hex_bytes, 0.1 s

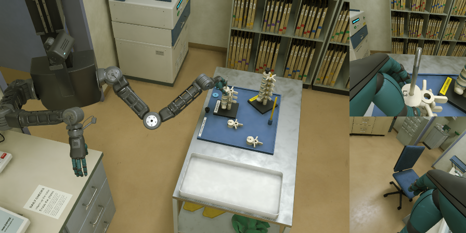R -423 1278 939, 3 100 -2, 9 -3 -100, 96, tips 15 -12 123, 21 106 124, 4 106 125, -13 107 122. L 271 1428 1576, 61 79 -3, -6 1 -100, 41, tips 16 -16 124, 24 -71 125, 6 -71 125, -10 -43 56. Base. Camera 1604, -1 72 69, 100 2 0

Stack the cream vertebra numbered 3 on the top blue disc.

8008008008008008000008008008008008008008008008008008008008008008008008008008E080C81D8007FF7D88008007D8800800800800800800800
